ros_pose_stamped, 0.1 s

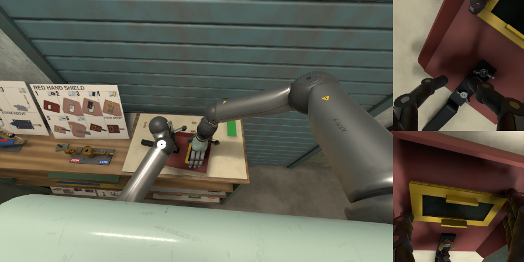R 458 47 35, -9 27 -96, -98 -18 4, 126, tips 0 -74 146, 23 72 147, 0 74 147, -23 74 147. L 497 162 64, 26 -2 -97, -90 -38 -23, 28, tips 0 24 145, 23 -101 130, 0 -23 146, -23 -103 129. Base. Head 4 57. Camera 124 5 770, 54 4 -84, 8 -100 0
right_pose: {position: {x: 0.4583, y: 0.0468, z: 0.0347}, orientation: {x: -0.758, y: 0.636, z: 0.123, w: 0.074}}
right_gripper: {position: 0.1261}
right_thumb: {thumb_x: 0.0000, thumb_y: -0.0741, thumb_z: 0.1456}
right_index: {index_x: 0.0230, index_y: 0.0722, index_z: 0.1473}
right_middle: {middle_x: 0.0000, middle_y: 0.0738, middle_z: 0.1469}
right_ring: {ring_x: -0.0230, ring_y: 0.0741, ring_z: 0.1469}
left_pose: {position: {x: 0.4974, y: 0.1621, z: 0.0642}, orientation: {x: -0.823, y: 0.553, z: -0.114, w: 0.061}}
left_gripper: {position: 0.0285}
left_thumb: {thumb_x: 0.0000, thumb_y: 0.0236, thumb_z: 0.1447}
left_index: {index_x: 0.0230, index_y: -0.1014, index_z: 0.1297}
left_middle: {middle_x: 0.0000, middle_y: -0.0225, middle_z: 0.1462}
left_ring: {ring_x: -0.0230, ring_y: -0.1031, ring_z: 0.1288}
base: {forward: 0.0000, left: 0.0000, turn_left: 0.000}
head: {pan: 0.076, tilt: 1.001}

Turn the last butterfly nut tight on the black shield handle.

right_pose: {position: {x: 0.4534, y: 0.0478, z: 0.0269}, orientation: {x: -0.761, y: 0.632, z: 0.126, w: 0.077}}
right_gripper: {position: 0.1150}
right_thumb: {thumb_x: 0.0000, thumb_y: -0.0631, thumb_z: 0.1496}
right_index: {index_x: 0.0230, index_y: 0.0562, index_z: 0.1523}
right_middle: {middle_x: 0.0000, middle_y: 0.0734, middle_z: 0.1470}
right_ring: {ring_x: -0.0230, ring_y: 0.0744, ring_z: 0.1468}
left_pose: {position: {x: 0.4708, y: 0.1569, z: 0.0634}, orientation: {x: -0.823, y: 0.553, z: -0.113, w: 0.060}}
left_gripper: {position: 0.0296}
left_thumb: {thumb_x: 0.0000, thumb_y: 0.0251, thumb_z: 0.1450}
left_index: {index_x: 0.0230, index_y: -0.1024, index_z: 0.1284}
left_middle: {middle_x: 0.0000, middle_y: -0.0225, middle_z: 0.1464}
left_ring: {ring_x: -0.0230, ring_y: -0.1032, ring_z: 0.1293}
base: {forward: 0.0000, left: 0.0002, turn_left: 0.000}
head: {pan: 0.073, tilt: 1.001}
